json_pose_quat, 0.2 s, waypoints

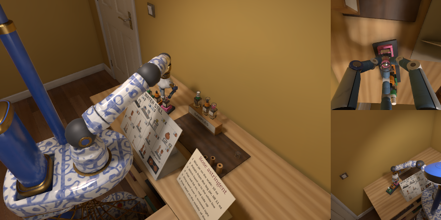R 498 378 111, 0 0 -100, -99 14 0, 22, tips 0 -19 146, 16 9 146, -17 11 146. Base. Camera 217 -645 978, 19 71 -68, 96 -29 -4
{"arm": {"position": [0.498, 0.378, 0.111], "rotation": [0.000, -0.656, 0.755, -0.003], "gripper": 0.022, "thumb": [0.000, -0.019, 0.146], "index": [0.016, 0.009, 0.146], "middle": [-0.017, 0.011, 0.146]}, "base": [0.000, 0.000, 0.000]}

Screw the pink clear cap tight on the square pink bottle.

{"arm": {"position": [0.498, 0.378, 0.110], "rotation": [0.003, -0.431, 0.902, -0.001], "gripper": 0.008, "thumb": [0.000, -0.011, 0.143], "index": [0.007, 0.004, 0.142], "middle": [-0.007, 0.004, 0.142]}}
